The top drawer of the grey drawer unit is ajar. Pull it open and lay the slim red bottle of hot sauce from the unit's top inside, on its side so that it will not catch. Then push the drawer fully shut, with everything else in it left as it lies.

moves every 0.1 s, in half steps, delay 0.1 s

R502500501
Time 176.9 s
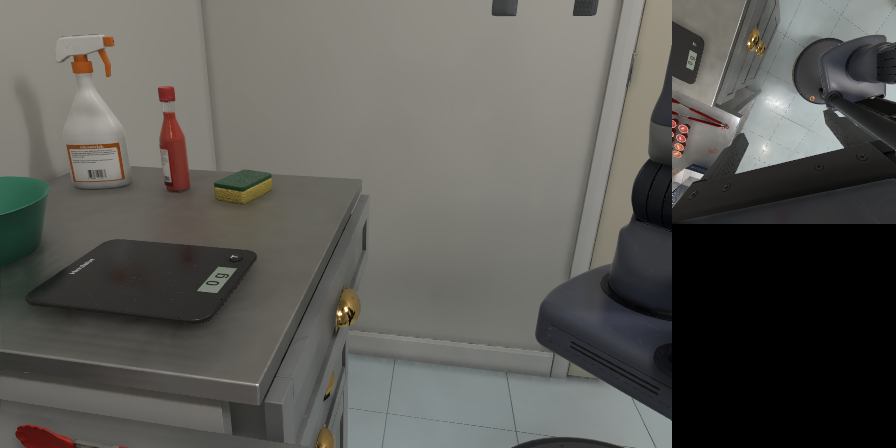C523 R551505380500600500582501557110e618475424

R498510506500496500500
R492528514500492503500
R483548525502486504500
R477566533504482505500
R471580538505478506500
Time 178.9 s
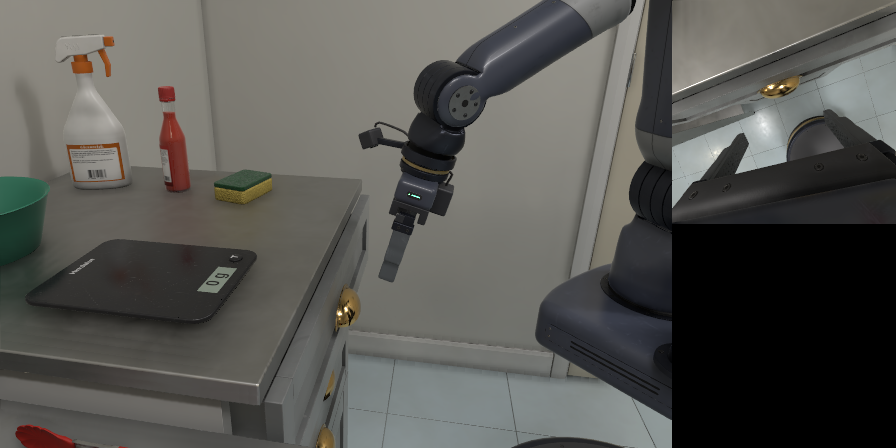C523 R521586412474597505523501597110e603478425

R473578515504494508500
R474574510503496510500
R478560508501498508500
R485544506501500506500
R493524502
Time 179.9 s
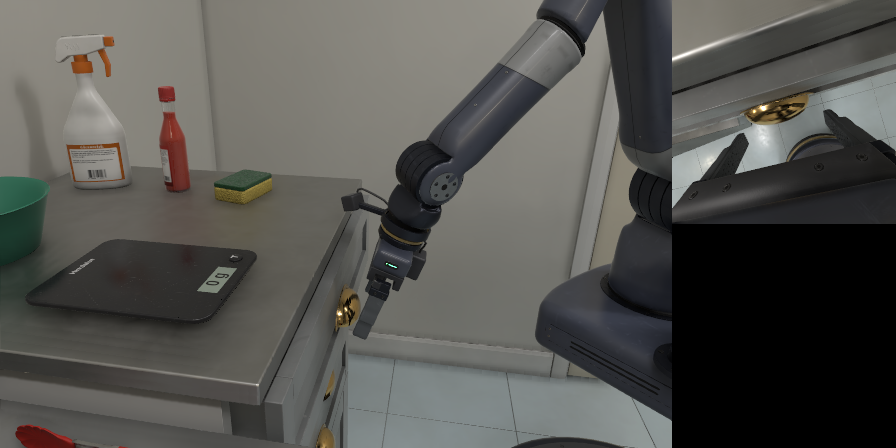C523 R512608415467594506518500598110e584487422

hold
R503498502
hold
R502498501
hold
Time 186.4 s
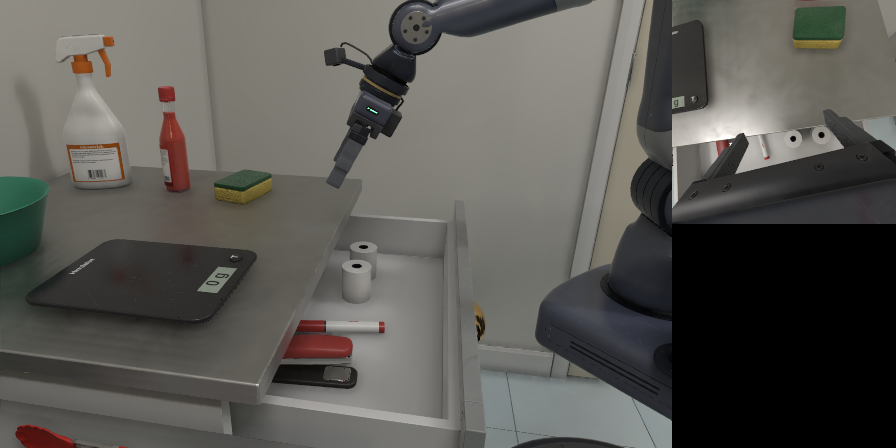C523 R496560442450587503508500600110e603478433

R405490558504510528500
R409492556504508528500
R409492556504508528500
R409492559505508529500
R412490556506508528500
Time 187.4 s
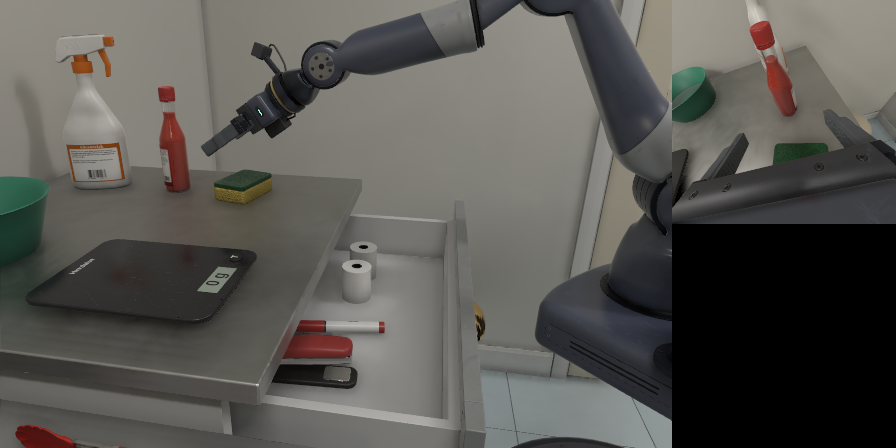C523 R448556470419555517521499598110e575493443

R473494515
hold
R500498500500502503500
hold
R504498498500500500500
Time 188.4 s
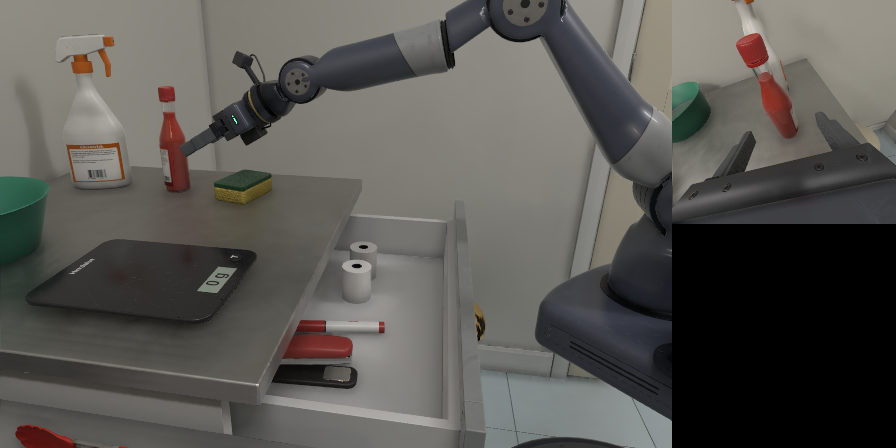C523 R437559474416550519522500598088e566501446

R454526510500498500500
R461524508
R469518507
R482510504
R494502501
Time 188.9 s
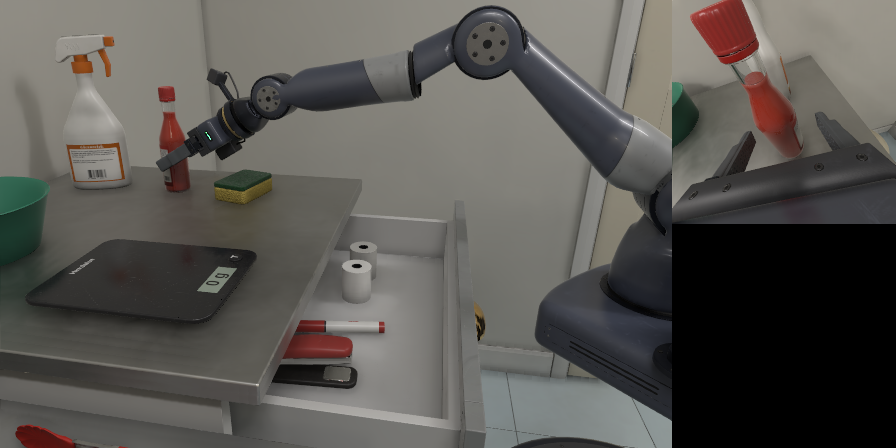C523 R426566476416551518521500598088e556514448

hold
hold
hold
hold
hold
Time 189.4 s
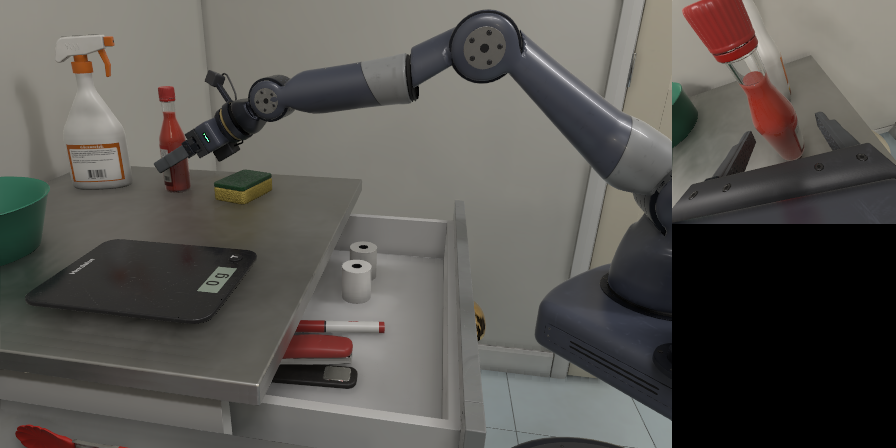C523 R425566476416550518521500598088e555515448

R503496500
hold
hold
hold
R503498500500500500460
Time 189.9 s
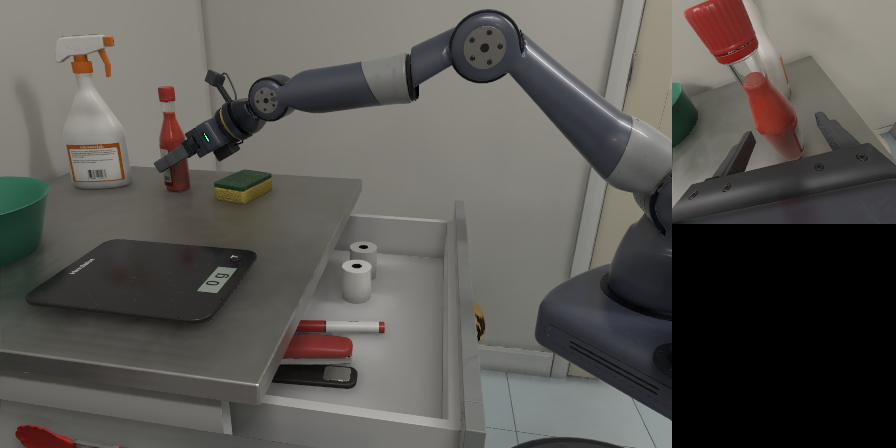C523 R425566476416550518521500598088e555515448

R503498500500500500460
R503498500500500500460
R503496500500500500460
R503496500500500500460
R503498500502500501460
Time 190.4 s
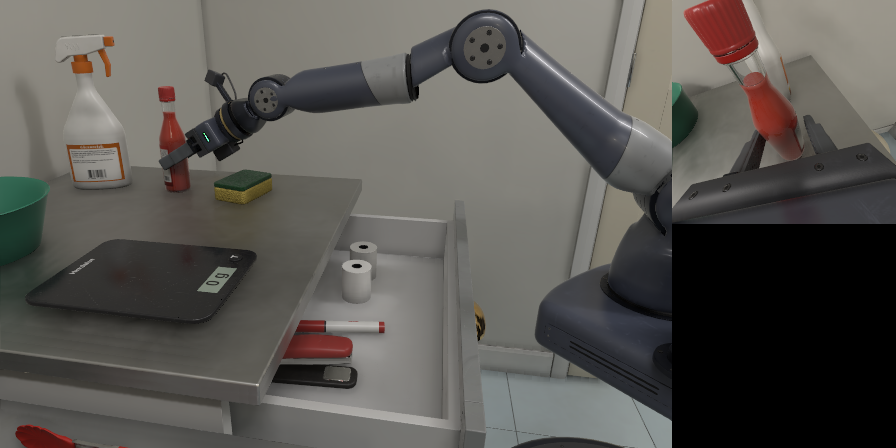C523 R425566476416551518521500598052e555515448

R503498500502500501460
R503498500500500500490
R506486499500500500490
R511464496500500500490
R523440493504496495500
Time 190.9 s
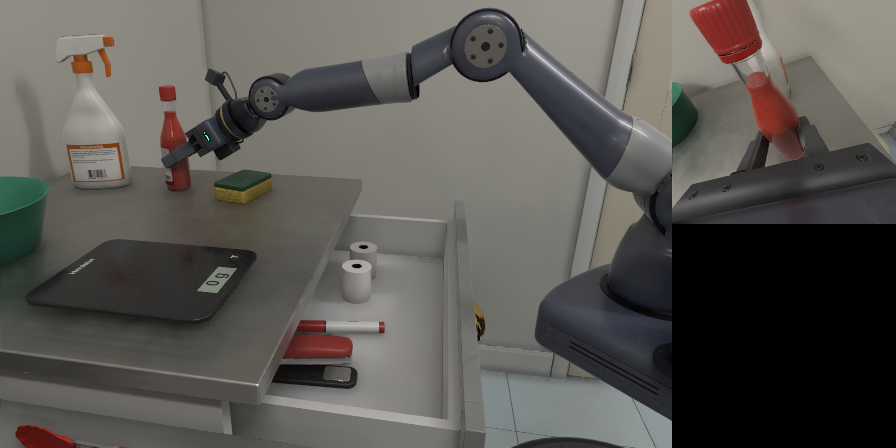C523 R426565476416551518521500598044e556515448

R543430487508488486500
R556438483512484481500
R564460479514480478500
R566482477516478477500
R567490479517478475500
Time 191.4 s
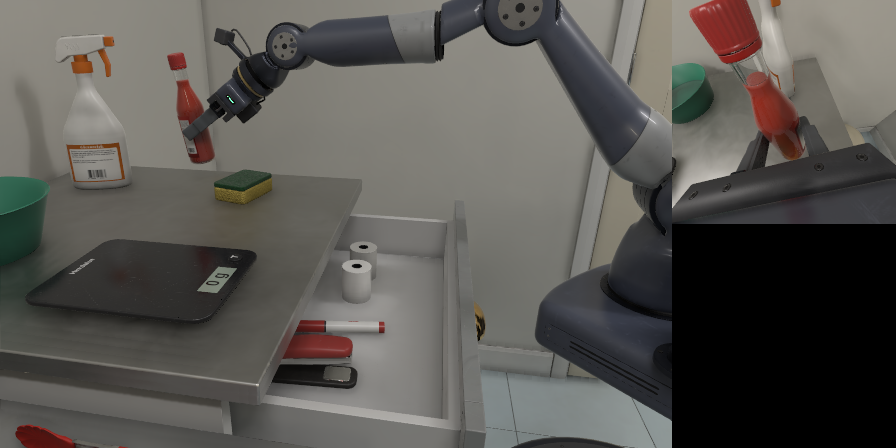C523 R439551472422562513507487599044e565503446

R570494478515478474500
R573498478515478474500
R573502478517478475500
R573502478518478473500
R573504478516478472500
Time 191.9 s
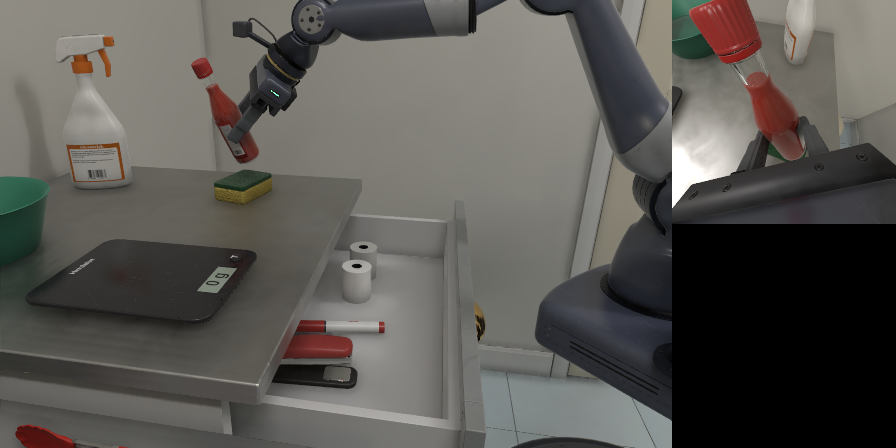C523 R458551466437577510481473594044e576493444

R573508478515478474500
R573510478515478474500
R574512479516478472500
R577516479516478472500
R576518477515478474500
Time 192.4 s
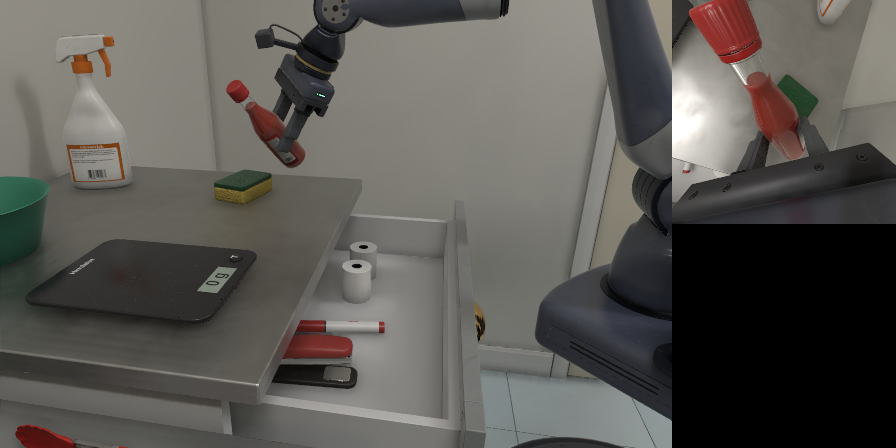C523 R478555461456589512455467583044e584487440

R576518477515478474500
R577518479518478473500
R576516480517478475500
R576516480515478474500
R576518480515478474500
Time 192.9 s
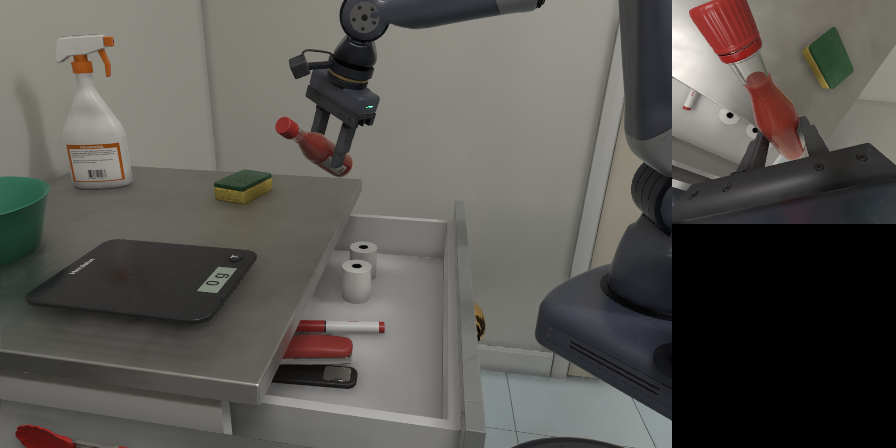C523 R498560455475595519431469565044e593482436

R574518479516478472500
R576516480518478473500
R572516482517478475500
R569522483517478475500
R566532483515478474500
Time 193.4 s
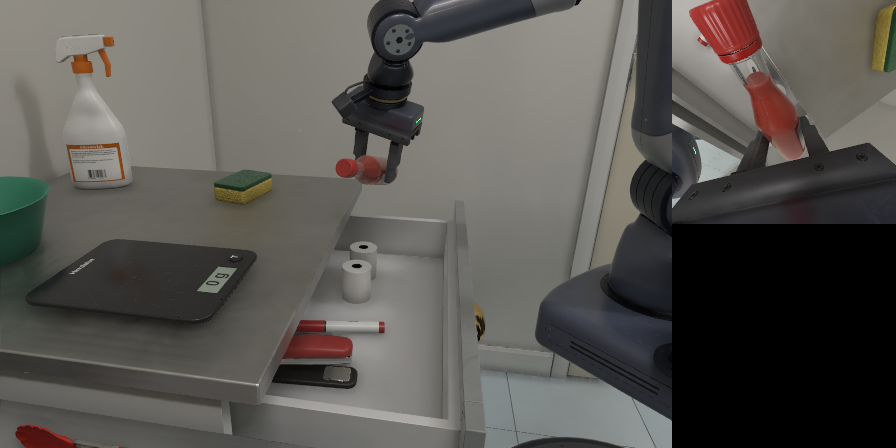C523 R518566450493595532412479543044e600479432

R558544487514478475500
R551560489517478475500
R539572492514482478500
R522578497511484483500
R512570501508488486500
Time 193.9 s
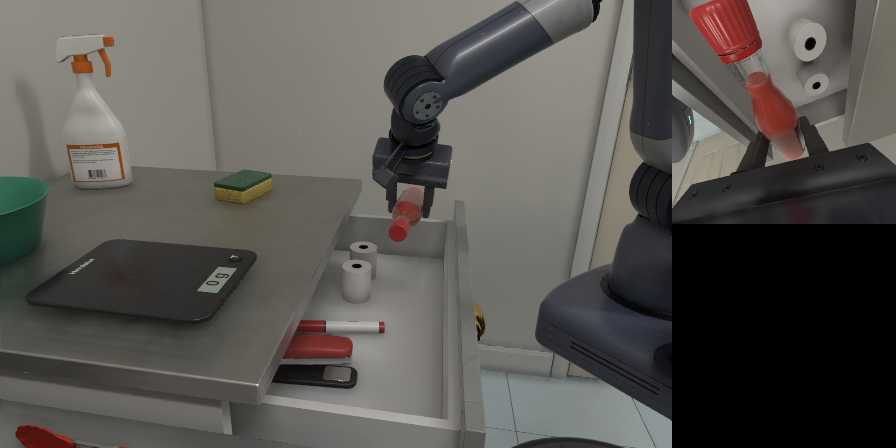C523 R531582448506589546403495523044e597480428

R504554501505492491500
R503532500502496497500
hold
R503500500500500500500
hold
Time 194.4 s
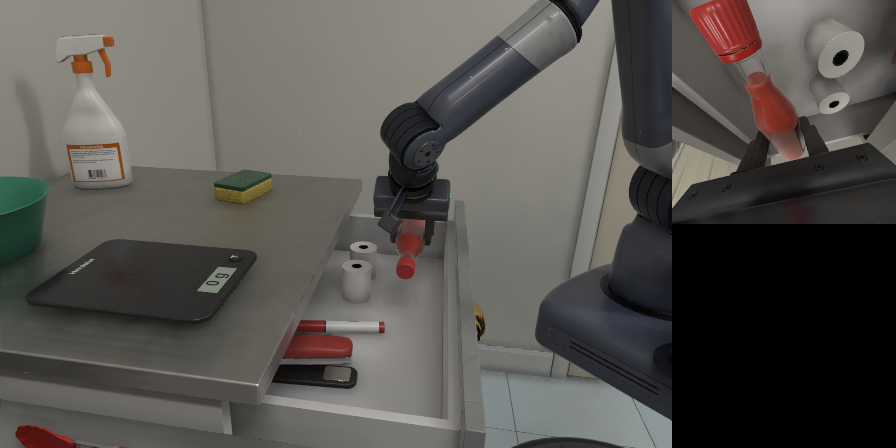C523 R532593448509586550402500518044e588484426

hold
hold
hold
R500498503
hold
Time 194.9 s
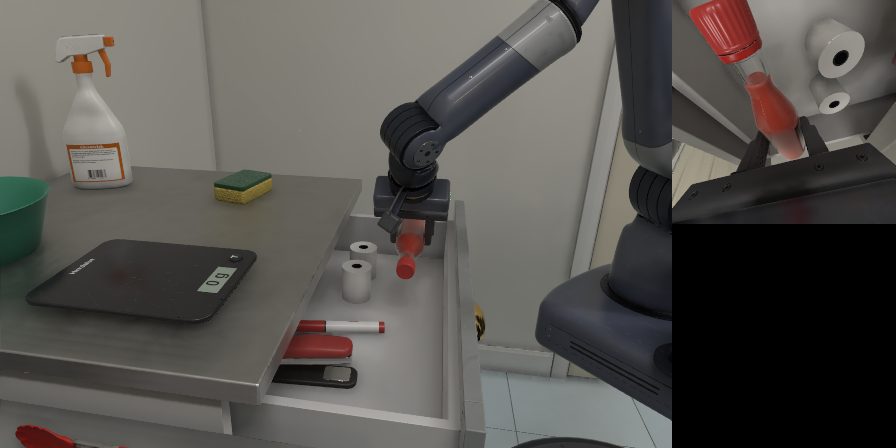C523 R532593448509586550402500518044e588484426

R500498500
hold
hold
R502520501
R502542501
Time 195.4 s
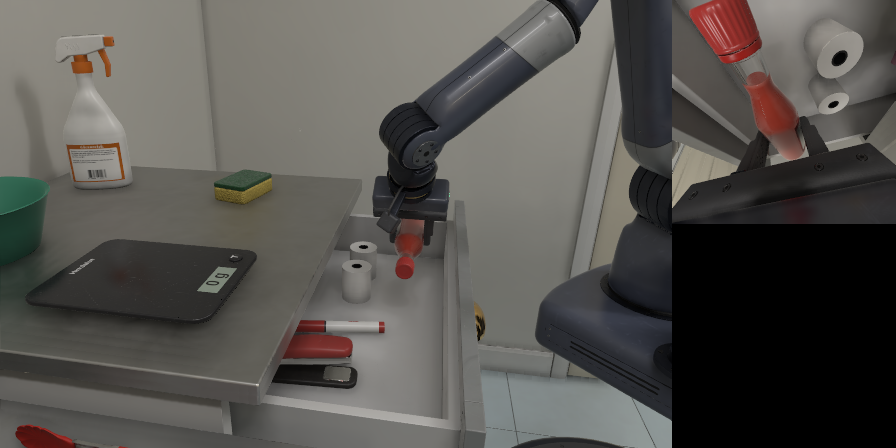C523 R532593448509586550402500518044e588484426

R502554501
R503554500
R503546500
R503532500
R503522500
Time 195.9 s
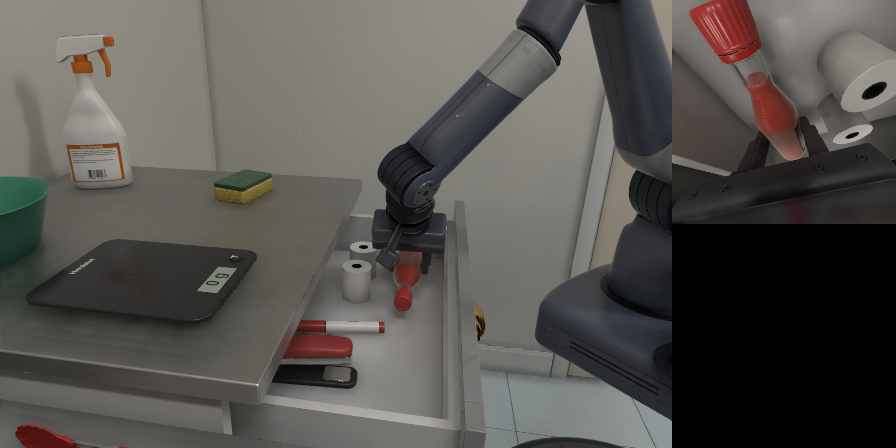C523 R532607448509586550402500518044e579490425

R500516500
hold
hold
R502504501500500500519
hold
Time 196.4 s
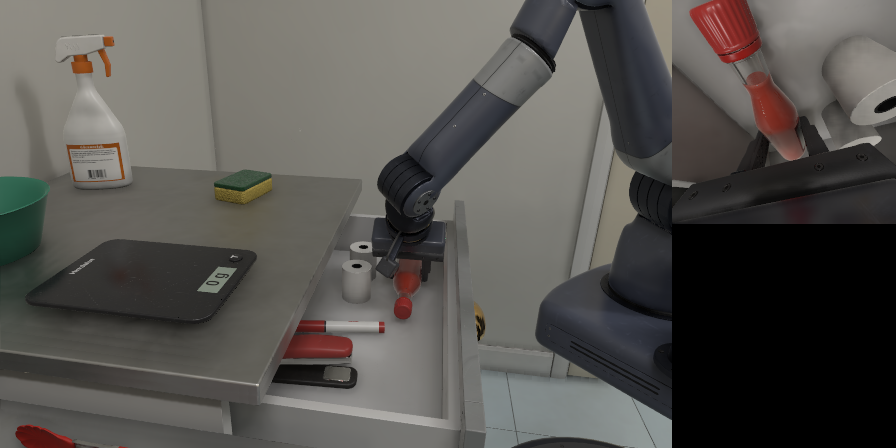C523 R532610448509586550402500518045e576491425

hold
hold
R500494500
R500476500
R503454500
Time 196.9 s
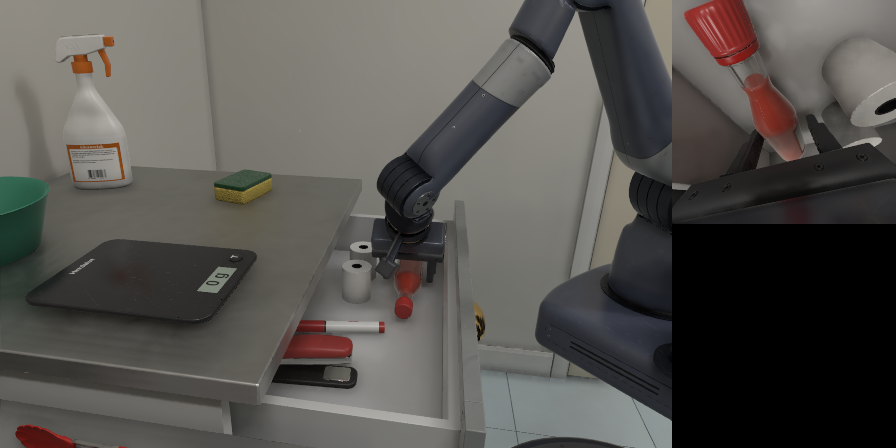C523 R532610448509586550402500518063e576492425

R505432496498504503500
R509420492496510505500
R518420483491518508500
R524432476489526511500
R526442472487530513500
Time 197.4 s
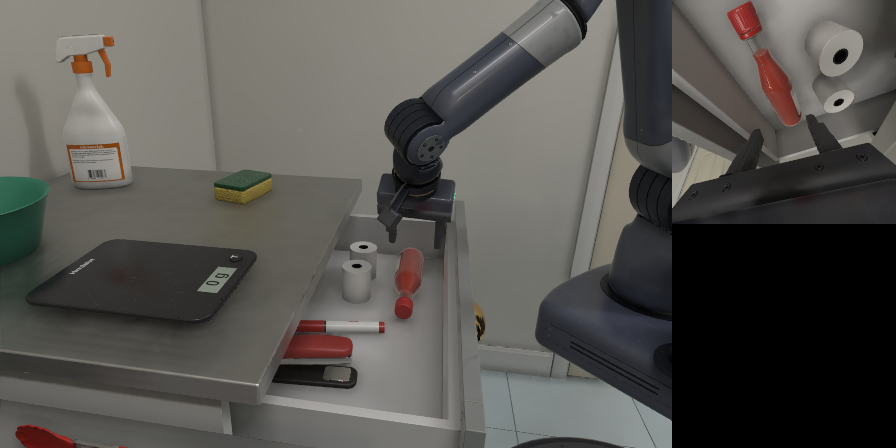C523 R535591445510589544404496528063e590483427

R526456470485532513500
R529466469485532513500
R529474469487530513500
R529480469486532515500
R529486469486532515500
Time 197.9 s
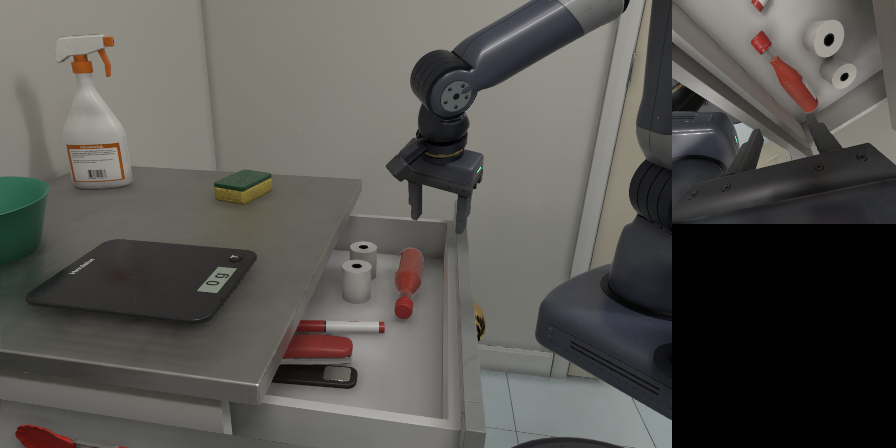C523 R542580437508595529418490556063e605478428

R530492468487530513500
R530496465486530515500
R530496465486530515500
R530496465486530515500
R531498466486530515500
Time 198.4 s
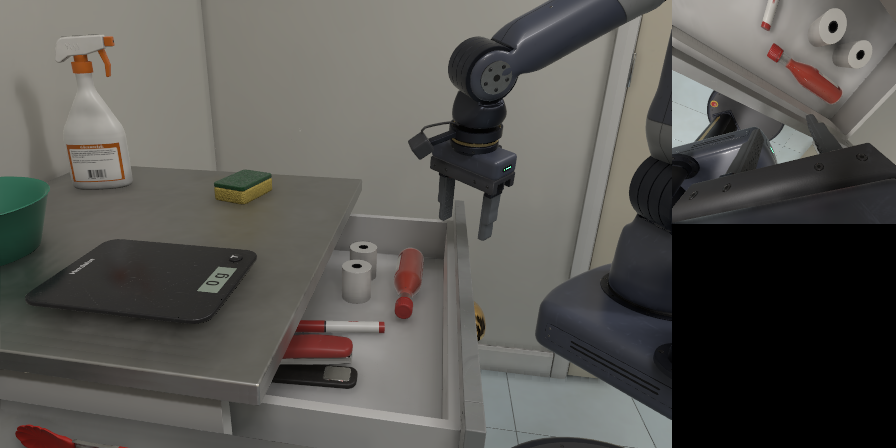C523 R551579426501599514442489581063e620475430

R531498466485530513500
R531498463483530515500
R530504465483530515500
R527520465483528512500
R520536470483526512500
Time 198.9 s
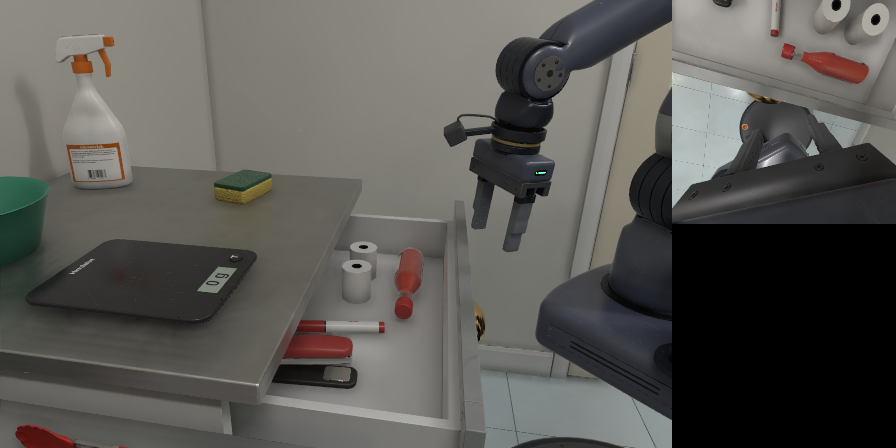C523 R558580417490600501466495594063e631474431

R508554483490516510500
R496564495494508508500
R480552503497504508500
R469532507498504509500
R458516508499506512500
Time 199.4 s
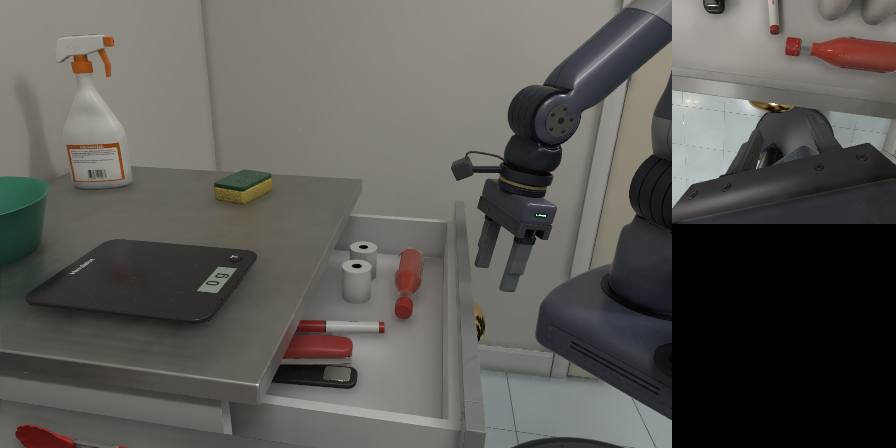C523 R556594414481598496478500597063e623475430

R449506511496506515500
R432502513496506522500
R427502512496508525500
R426502514496506528500
R426502514496506528500
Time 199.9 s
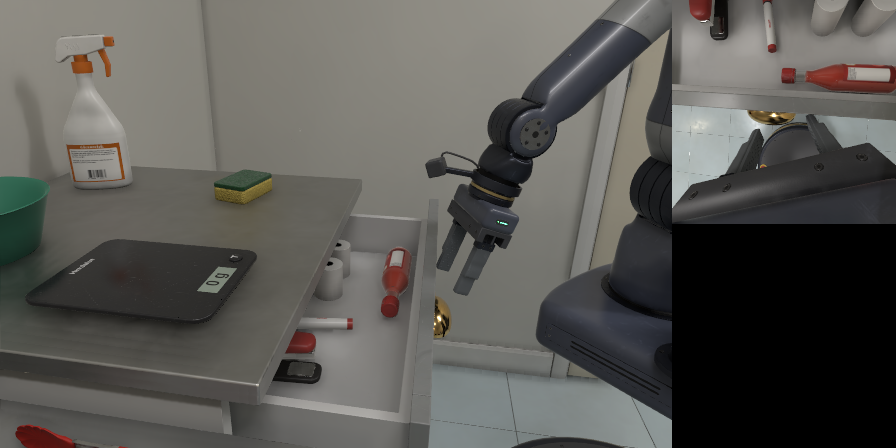C523 R539595417462592494484500599063e614476429

R427502512495506526500
R430502512496506525500
R431500515498506526500
R432500513498504526500
R437500512499504524500
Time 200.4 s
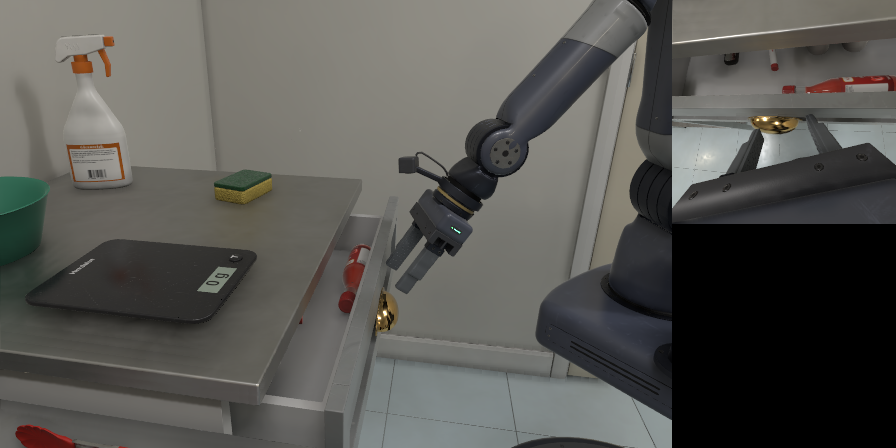C523 R520596420440580494490500600063e601479429

R443500512498502522500
R446500511499502517500
R447500512497502513500
R451500511498504509500
R463500509
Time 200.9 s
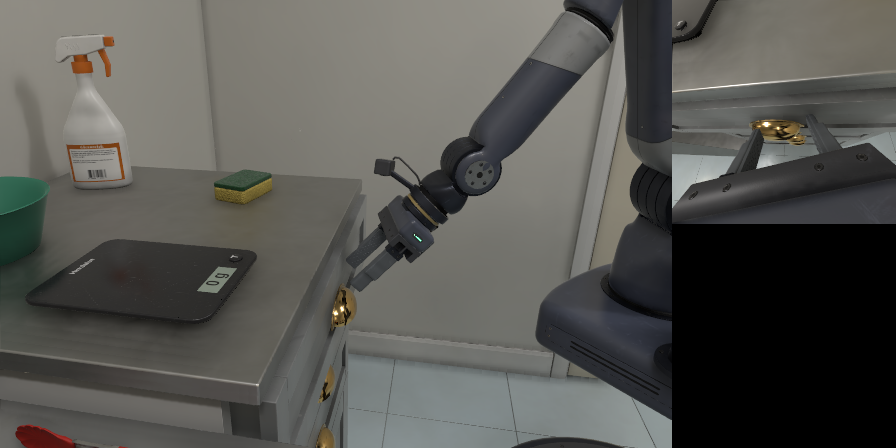C523 R506596422429570494493500600063e592482429

R472500506500502503500
R476500504
R484498505
hold
hold
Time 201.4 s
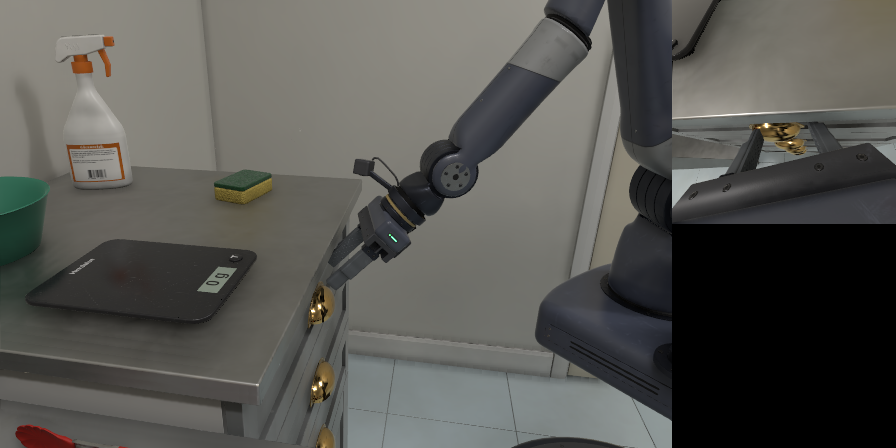C523 R499596424428569496494500600063e587485429

hold
hold
hold
R503498500500500500540
R517494498500500497540
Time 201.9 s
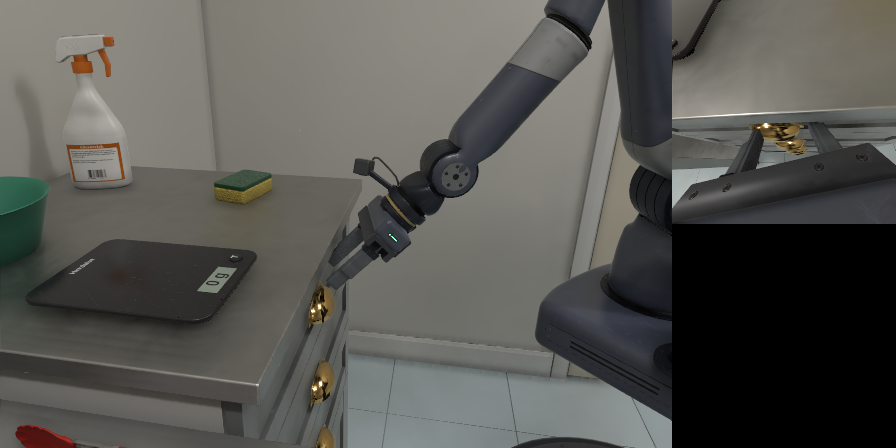C523 R499596424428569496494500600065e587485429

R535490494501498496540
R550480491499496494500
R559466490501496493500
R559452490501498488500
R551444489501496486500
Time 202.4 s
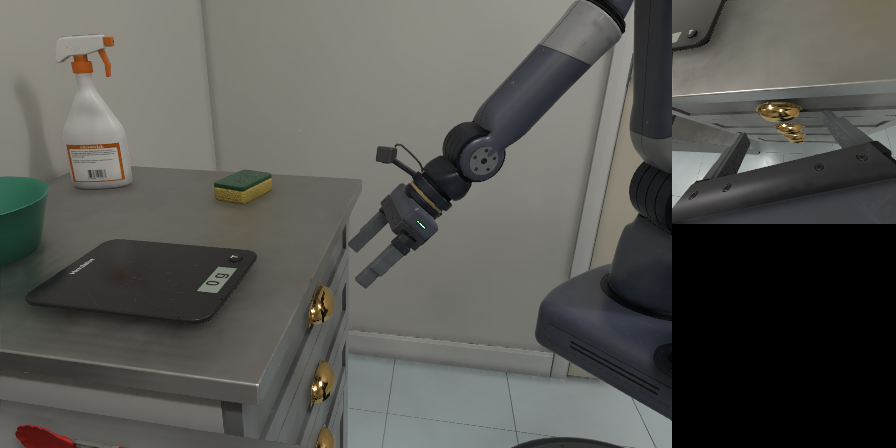C523 R511590422432573495492500600109e598480429

R543444490501496486500
R536444493500498487500
R528456496500498490500
R517470498501498493500
R508484499
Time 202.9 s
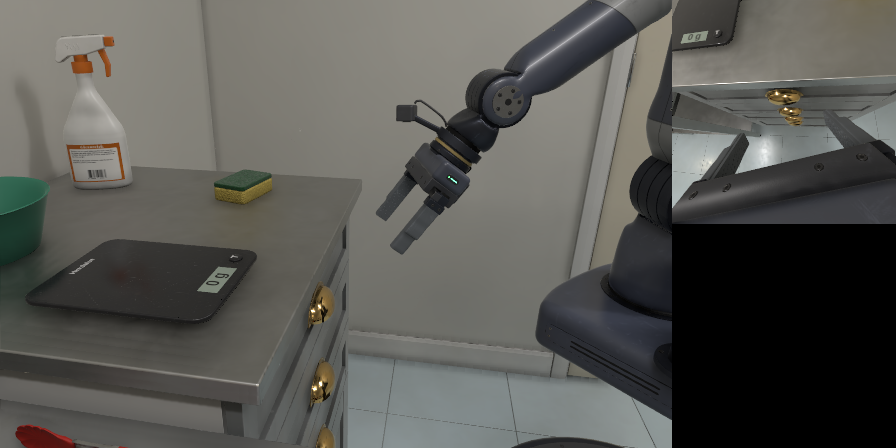C523 R520577420441580494489500599109e618475430

hold
hold
hold
hold
hold
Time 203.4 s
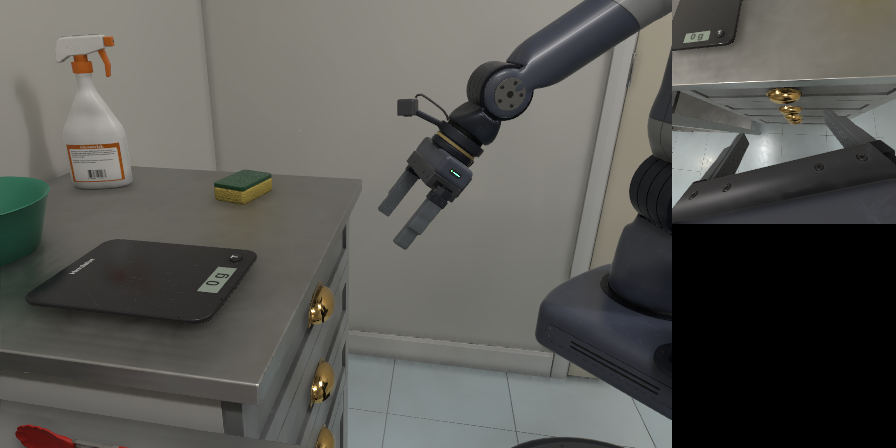C523 R521575420442581494489500599109e620475430

hold
hold
hold
hold
hold
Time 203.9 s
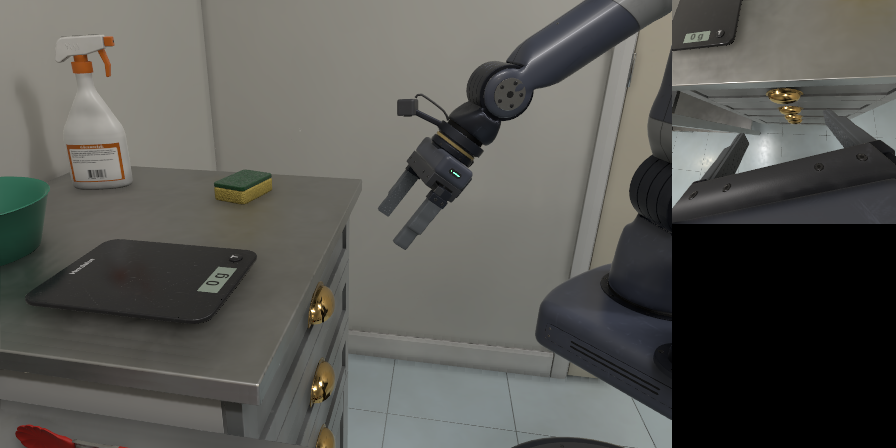C523 R521575420442581494489500599109e620475430

hold
hold
hold
hold
hold
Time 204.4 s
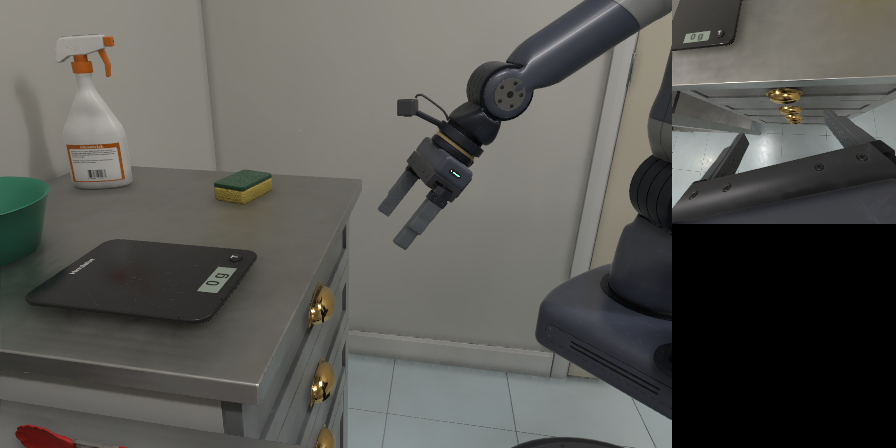C523 R521575420442581494489500599109e620475430

done
